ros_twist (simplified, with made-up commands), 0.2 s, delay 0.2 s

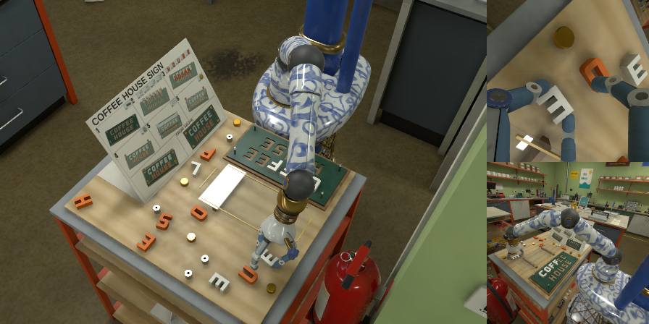R 670 264 39, 41 -8 -91, 27 -94 20, 56, tips 0 -34 147, 35 20 146, -29 18 147. Base. Camera 1211 525 1209, -53 -32 -79, -54 84 1

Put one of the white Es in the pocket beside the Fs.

twist: {linear: {x: 0.000, y: 0.000, z: 0.000}, angular: {x: 0.00, y: 0.00, z: 0.00}}
gripper: {position: 0.040}
thumb: {thumb_x: 0.000, thumb_y: 0.013, thumb_z: -0.003}
index: {index_x: 0.000, index_y: 0.000, index_z: 0.000}
middle: {middle_x: 0.019, middle_y: -0.022, middle_z: -0.006}
cmd_vel: {linear: {x: 0.000, y: 0.000}, angular: {z: 0.00}}
